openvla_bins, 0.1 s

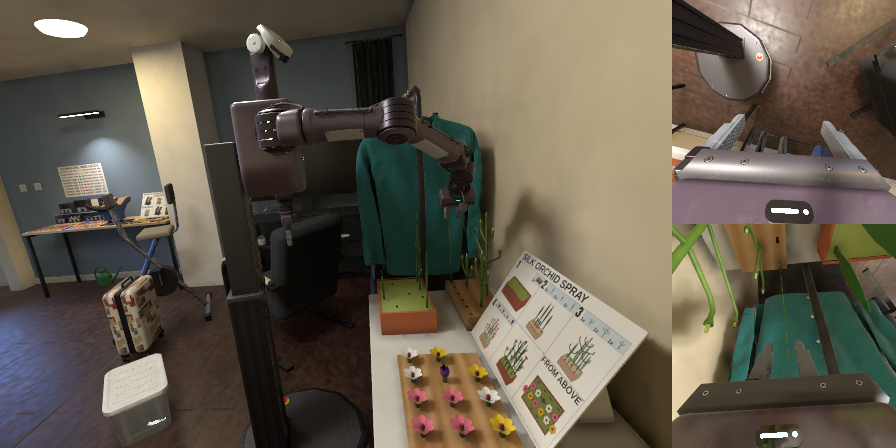R 420 -32 1180, 13 61 78, -99 8 10, 30. L -213 71 1507, 10 97 23, -14 -22 97, 110. Base. Camera 614, -10 -97 -24

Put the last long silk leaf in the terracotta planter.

128 130 130 128 128 128 70 128 128 128 128 128 128 255 128 128 128
